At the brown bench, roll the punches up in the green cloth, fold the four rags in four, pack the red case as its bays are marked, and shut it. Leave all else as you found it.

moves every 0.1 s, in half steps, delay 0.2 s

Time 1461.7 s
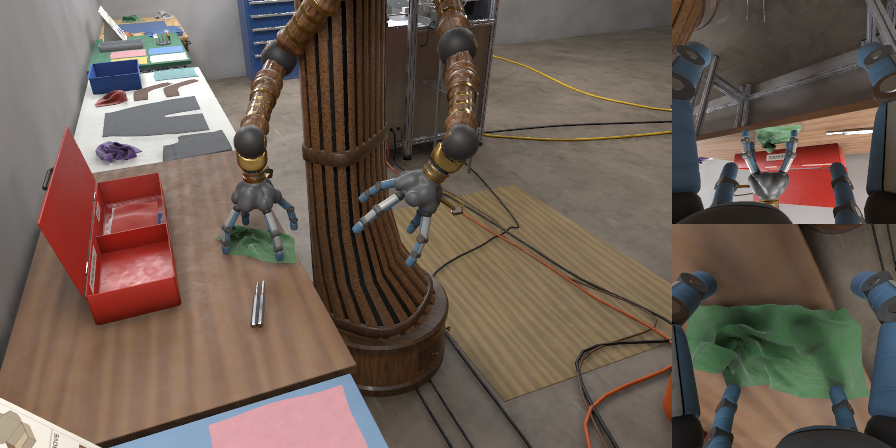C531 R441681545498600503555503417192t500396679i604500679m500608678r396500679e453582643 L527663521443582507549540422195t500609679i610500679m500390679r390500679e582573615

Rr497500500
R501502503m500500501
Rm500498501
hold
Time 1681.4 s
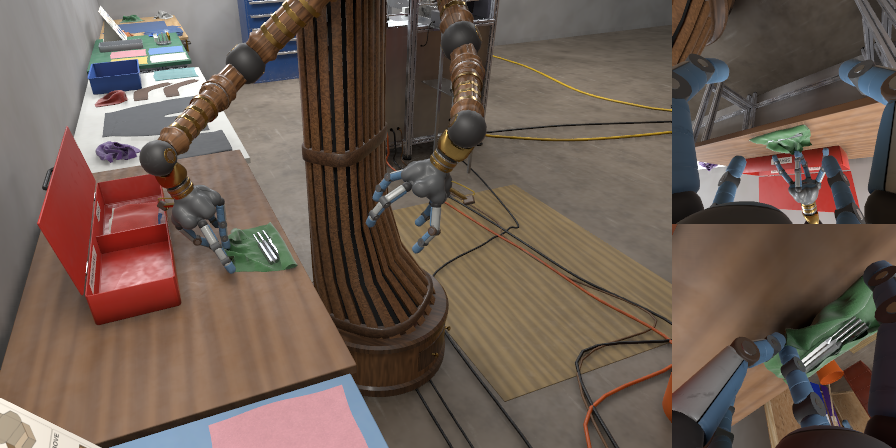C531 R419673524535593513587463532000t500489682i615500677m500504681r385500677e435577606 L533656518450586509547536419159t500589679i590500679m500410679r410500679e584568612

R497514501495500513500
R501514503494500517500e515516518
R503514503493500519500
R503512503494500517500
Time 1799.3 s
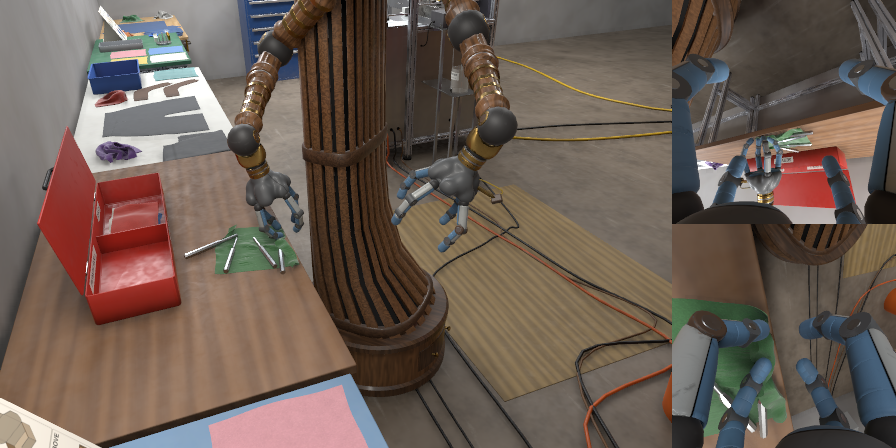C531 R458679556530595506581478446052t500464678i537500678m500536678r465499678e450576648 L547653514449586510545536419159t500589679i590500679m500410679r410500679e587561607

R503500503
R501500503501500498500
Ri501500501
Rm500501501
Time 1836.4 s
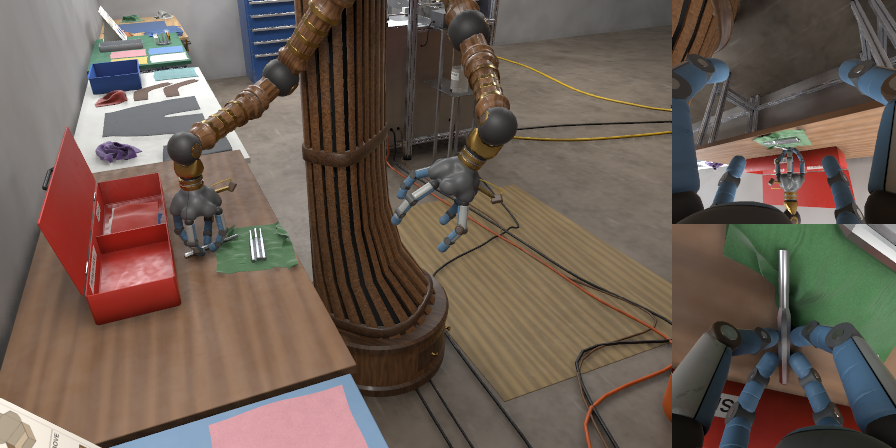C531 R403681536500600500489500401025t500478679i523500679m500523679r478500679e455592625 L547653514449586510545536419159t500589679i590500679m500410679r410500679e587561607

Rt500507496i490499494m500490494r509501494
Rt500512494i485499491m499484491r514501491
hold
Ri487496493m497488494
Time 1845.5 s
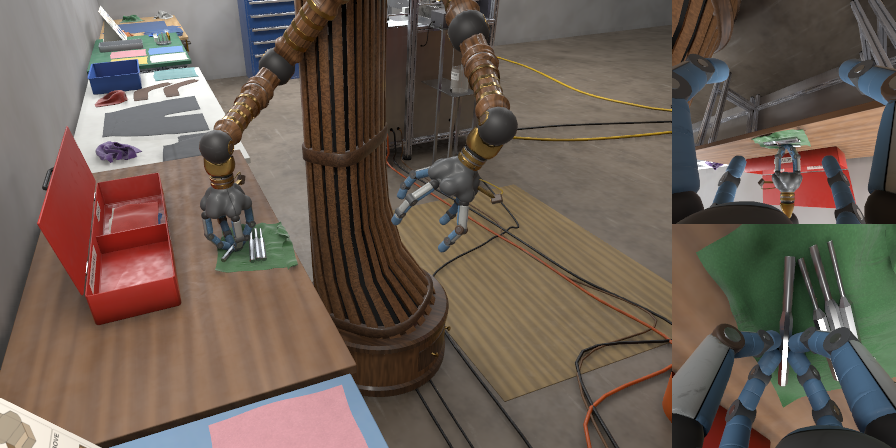C531 R423681536500600500553500415014t500482678i517504677m503516676r485497676e452586633 L547653514449586510545537419159t500589679i590500679m500410679r410500679e587561607

R504488501498498499500t500503499i495498498m497496498r504502498
R506488502498494499500t500503498i495498497m498494497r506502497
R506490502500494500500t500504498i493498496m498493496r507502496
R506490502500494500500t500505498i492498496m498492496r508502496
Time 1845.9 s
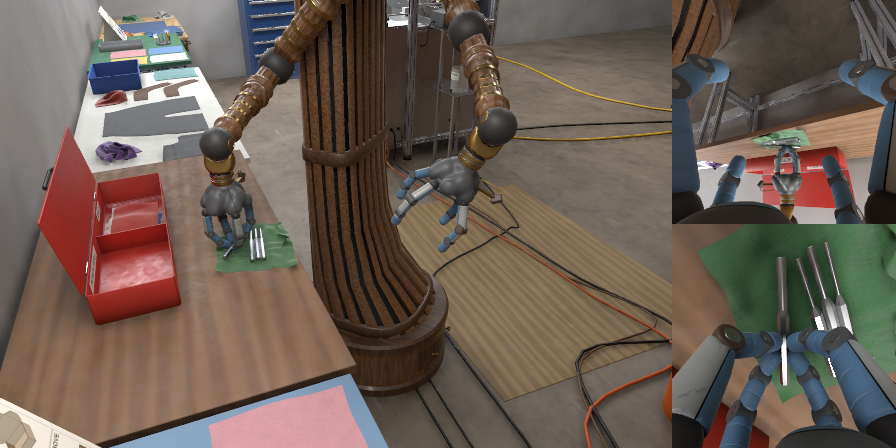C531 R424679536500600500554500416013t500484677i516502677m502516677r484498677e452585634 L547653514449586510545537419159t500589679i590500679m500410679r410500679e587561607

R508488501500494500500t500506497i491498495m498491495r509502495
R507488503500494500500i490498494m497490494r510502494
R512494502500490500500t500507496i489498494m497490494r511503494
R516496502500488500500
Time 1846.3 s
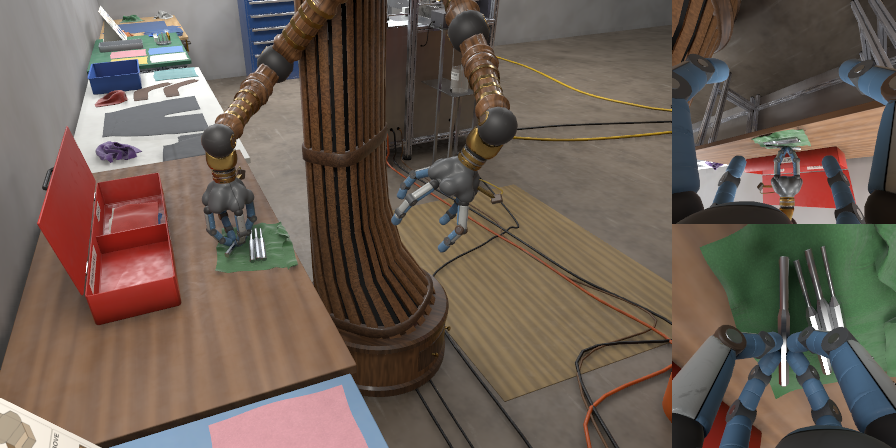C531 R425677536500600500558500419011t500485677i516502677m503515676r484497676e451584635 L547653514449586510545537419159t500589679i590500679m500410679r410500679e587561607

R520498503500488500500r511504494
R520498503500488500500t500503498i495499496
R521500501500486500500t500503498i494500496m501493496r509501495
R519500501500486500500t500494504i507500505m501507505r495501504
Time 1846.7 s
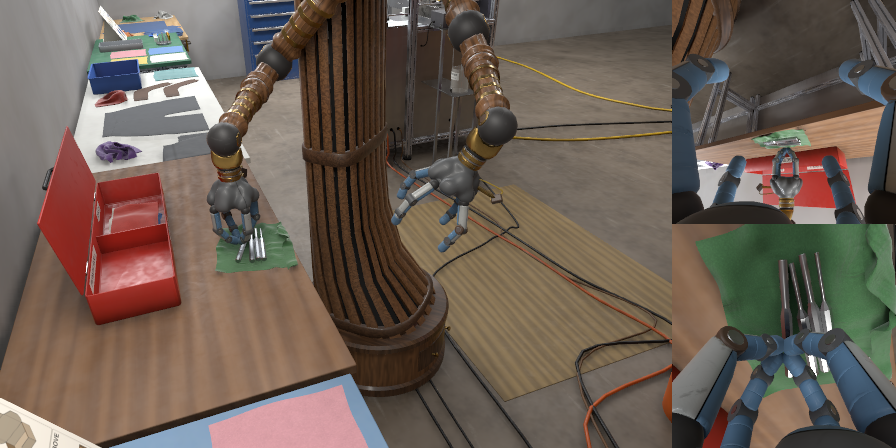C531 R429677536500600500565500424003t500489675i510500674m499512674r488499675e450583636 L547653514449586510545537419159t500589679i590500679m500410679r410500679e587561607

R518500503500486500500t500497504i505500505m501504505r497501504
R520498503499488497500i503500504m501502504r499501503
R520498503499488497500t500503501i498500502m500497501r503500501
R520498503500486500500t500504501i496500501m500495500r505500500
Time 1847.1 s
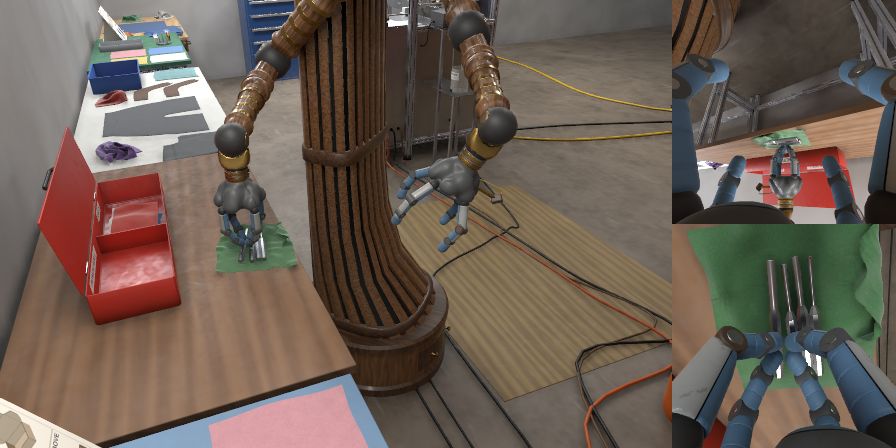C531 R433677536500600500573500431012t500485678i515500678m500516678r484500678e449582636 L547653514449586510545537419159t500589679i590500679m500410679r410500679e587561607

R516498502500490500500t500504500i495500500m500495500r505500500
R508500501500496500500t500505500i494500500m500495500r506500500
Rt500506499i493500499m500494499r507500499
Rt500504498i494500497m500495497r506500497
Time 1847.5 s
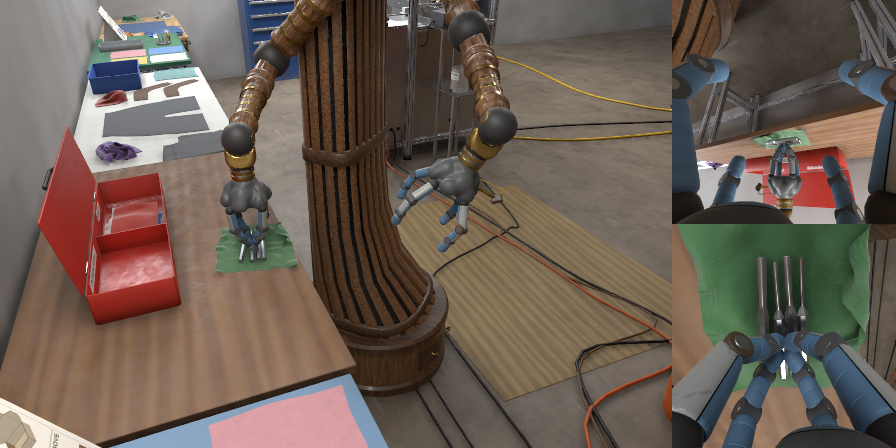C531 R437677536500600500578500437005t500488680i513500680m500513680r488500680e448581637 L547653514449586510545537419159t500589679i590500679m500410679r410500679e587561607

Rt500506496i491500495m500491495r509500495
R495498502t500505497i493499496m500493496r507500496
R488496504500498500500t500503498i495500497m500495497r504500497
R483494504500496500500t500497499i502500498m500502498r497500498
R482494504500496500500t500500499i499500498m500498499r501500498
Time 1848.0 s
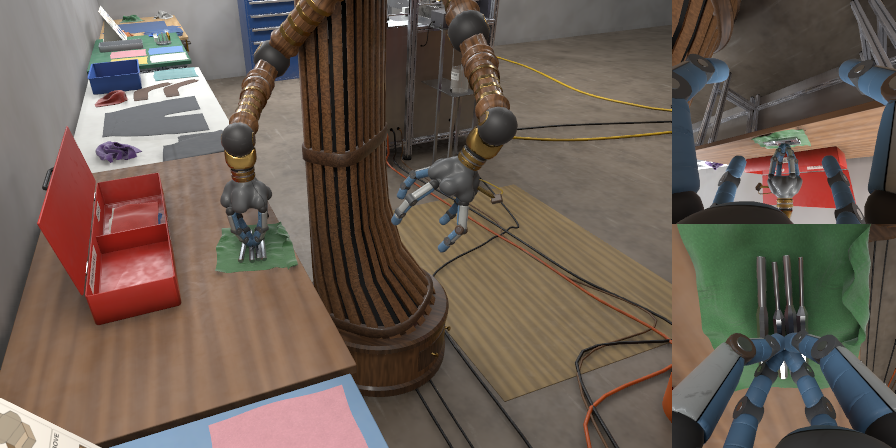C531 R437677536500600500578500437003t500489680i511500680m500512680r489500680e448581637 L547653514449586510545537419159t500589679i590500679m500410679r410500679e587561607

R482494504500496500500t500496499i504500499m500503499r497500499
R484494503500496500500t500499500i501500500m500501500r499500500
R484494503t500494500i506500500m500506500r494500500
R483494504500496500500t500499500i501500500m500501500r499500500
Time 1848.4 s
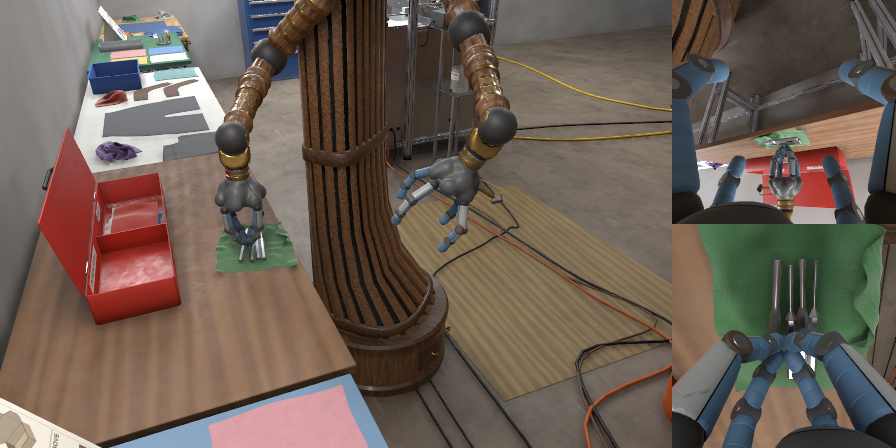C531 R433676536500600500580500440006t500487679i513500679m500513679r487500679e446579637 L547653514449586510545537419159t500589679i590500679m500410679r410500679e587561607

R486500503t500494500i506500500m500506500r494500500
R490508503t500499500i501500500m500501500r499500500
R493512502t500494500i506500500m500507500r494500500
R494512500t500493500i507500500m500507500r493500500
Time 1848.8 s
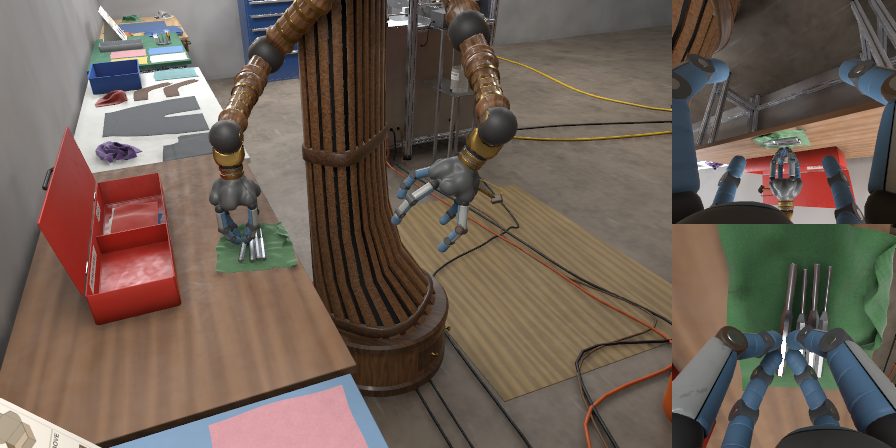C531 R429675537500600500581500442014t500483679i517500679m500516679r483500679e445578636 L547653514449586510545536419159t500589679i590500679m500410679r410500679e587561607

R496510500t500494500
R495508502
R497506503
R497508501
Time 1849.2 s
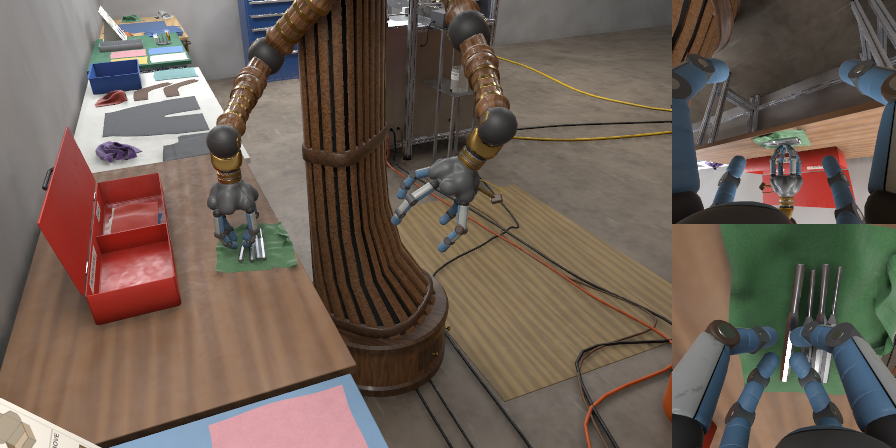C531 R428678536500600501581500442029t500475679i523500679m500524679r476500679e445578635 L547653514449586510545536419159t500589679i590500679m500410679r410500679e587561607

R496510500i503499502
R494514500i504499502
R494516500i505498503
R492516499497500501500i506498504
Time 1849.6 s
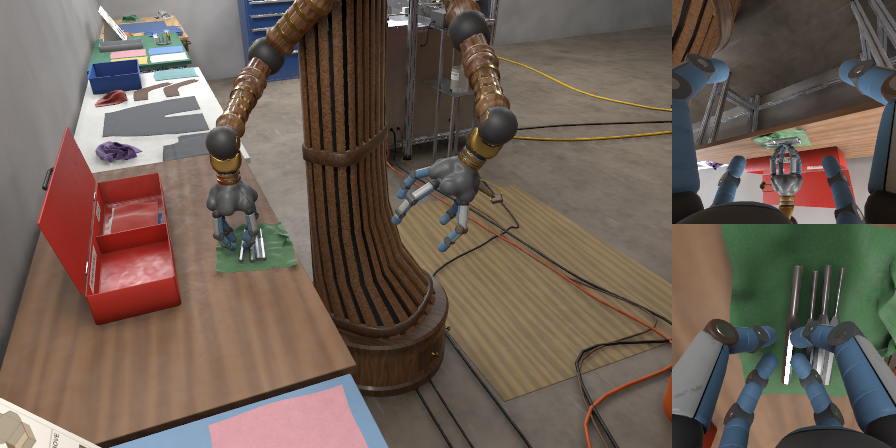C531 R427679536500600501581500442030t500475679i522501677m500525679r475500679e444578634 L548653515449586510545536419159t500589679i590500679m500410679r410500679e587561607

R494516500i508498506
Ri510499507
Ri512499508
Ri515499509
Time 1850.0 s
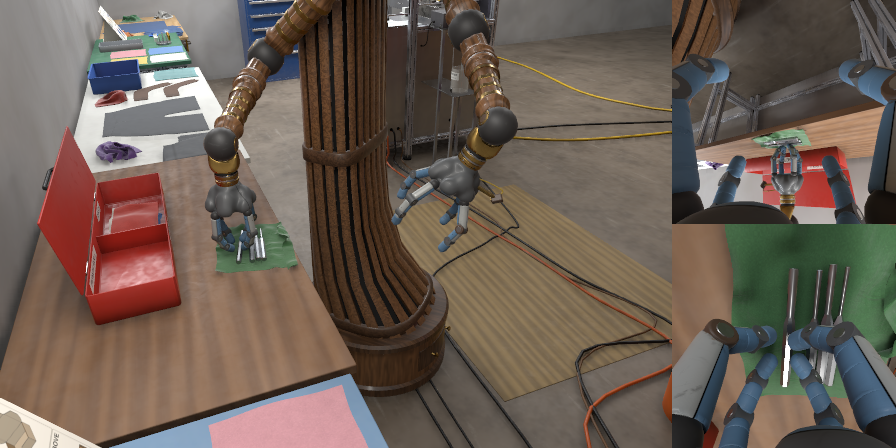C531 R426679536501600501581500442031t500475679i519500674m500525679r475500679e444579633 L548653515449586510545536419159t500589679i590500679m500410679r410500679e587560607

Ri514499508
R499510502i511500507
R499502502497502501500t500501500m500499500r501500500
R499498502t500502499i506500504m500497499r503500499
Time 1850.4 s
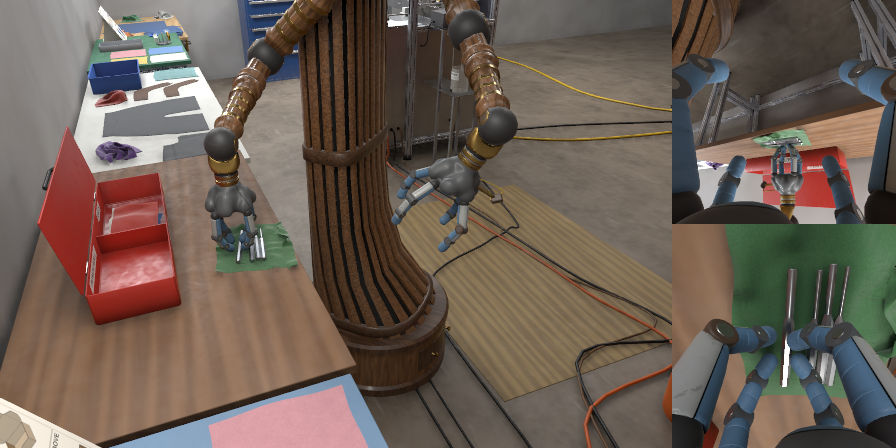C531 R426679536500600501581500442031t500475679i519500675m500525679r475500679e444579633 L548653515449586510545536419159t500589679i590500679m500410679r410500679e587560607

R501492503497502501500t500501500i505500503m500499500r501500500
R503492499498506499500i505500502
R505494493498508499500i503500501
R507500494500506500500i500501500
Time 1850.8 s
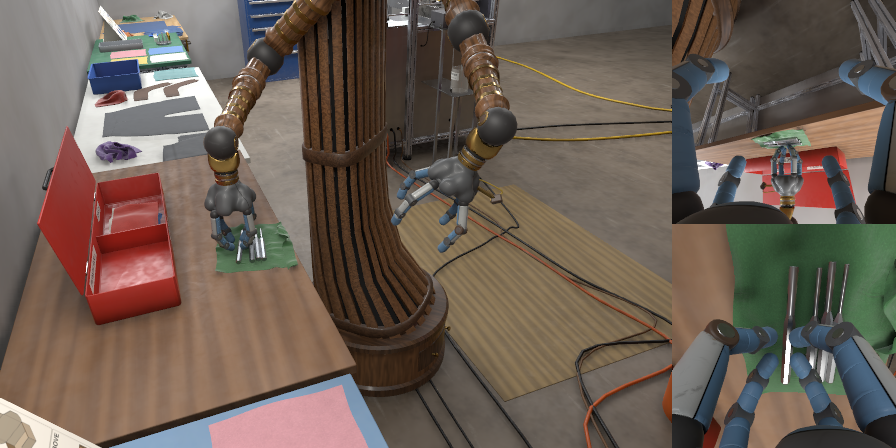C531 R426678536500600500580500441028t500476678i523500678m500523678r477500678e444578634 L547653514450586510545537419159t500589679i590500679m500410679r410500679e587561607

R503506499
R499508502
R499508502i499500500
R499508502
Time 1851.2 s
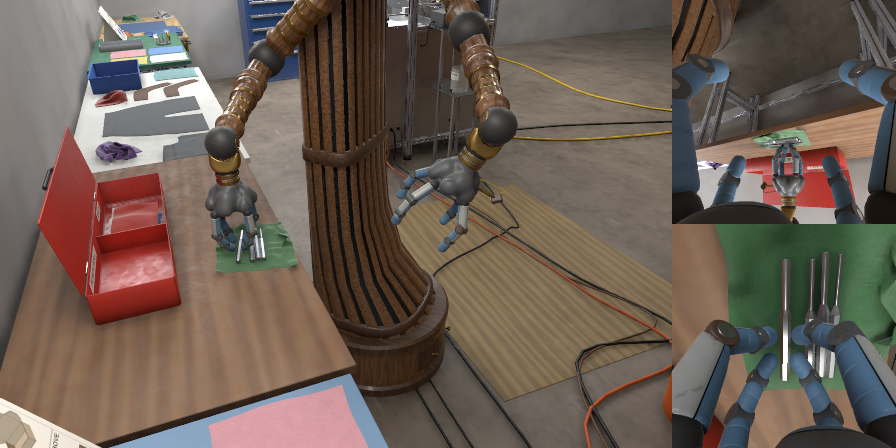C531 R427678534500600500578500437028t500476679i525500679m500524679r476500679e445580633 L548653514449586510545536419159t500589679i590500679m500410679r410500679e587561607

R501508503
R501506503
R499506502
R499506502
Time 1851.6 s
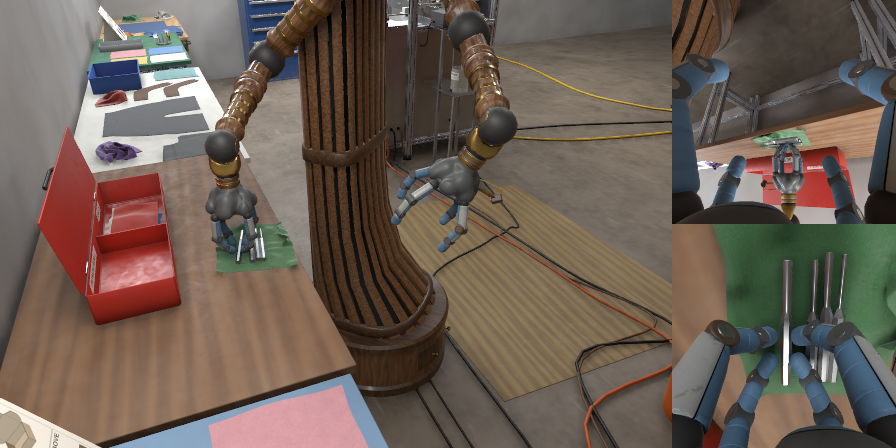C531 R427680534500600500578500437028t500476679i524500679m500524679r476500679e445580633 L547653514449586510545536419159t500589679i590500679m500410679r410500679e587561607

Ri501500500
hold
hold
Rt500504500i497500500m500496500r503500500
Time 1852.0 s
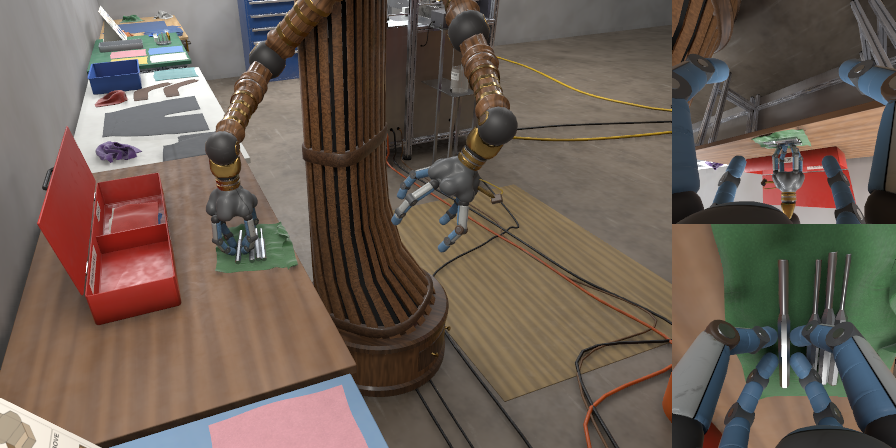C531 R427681534500600500578500437028t500476679i523500678m500524679r476500679e446581633 L547653514449586510545537419159t500589679i590500679m500410679r410500679e587561607

Rt500505500m500495500r505500500
R499500502t500502500i496500501m500495500
Rt500503498i496500498m500495498r505500498
Rt500509496i488500494m500488494r512500494
Rt500513494i482500490m499482490r518500490
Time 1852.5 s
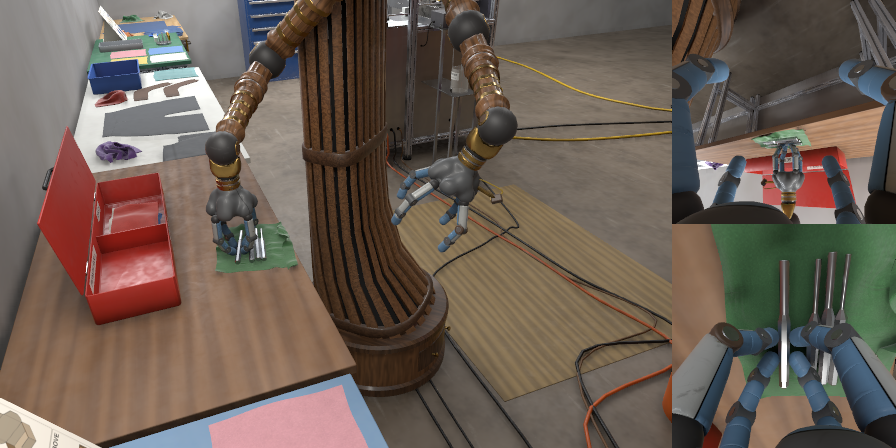C531 R427681534500600500578500437024t500478679i522500679m500522680r478500680e446581633 L547653514449586510545536419159t500589679i590500679m500410679r410500679e587561607

Rt500510495i486499493m499485492r514501493
Ri489497494m497488494r510503495
Rt500504498i496496498m497496498r503504498
Rt500502499i498496499m497497499r501504499
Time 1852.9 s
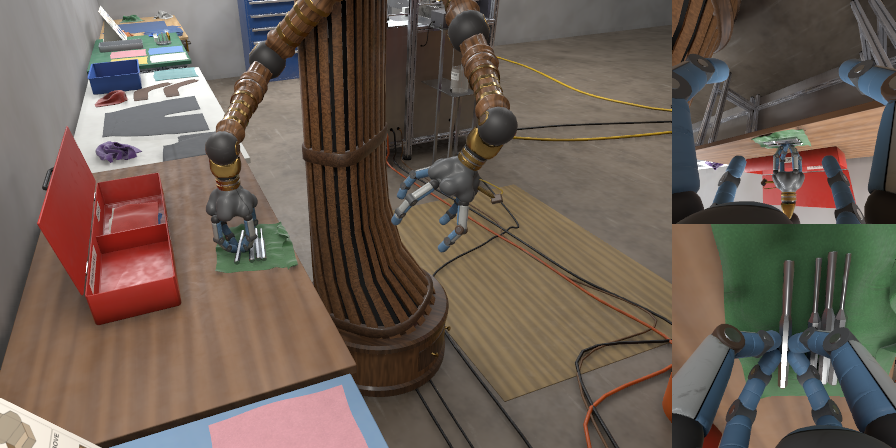C531 R427681534500600500578500437013t500483678i516504676m503515676r485496676e446580633 L547653514449586510545537419159t500589679i590500679m500410679r410500679e587561607

hold
hold
R499498502
R499494502
